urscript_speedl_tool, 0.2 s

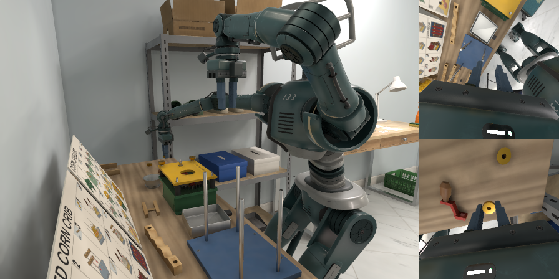R -240 391 1377, 0 100 1, -40 -1 92, 27. L 49 71 769, 0 100 0, 77 1 64, 30. Base. Camera 455, 0 22 98, 100 2 0

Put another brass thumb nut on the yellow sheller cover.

speedl(in_tool([-0.013, -0.176, -0.150, 0.01, 0.00, 0.00]), a=5) # right
rq_move(255) # right
speedl(in_tool([0.000, 0.000, 0.000, 0.00, 0.00, 0.00]), a=5) # left
rq_move(186) # left
set_base([0.000, 0.000, 0.00])
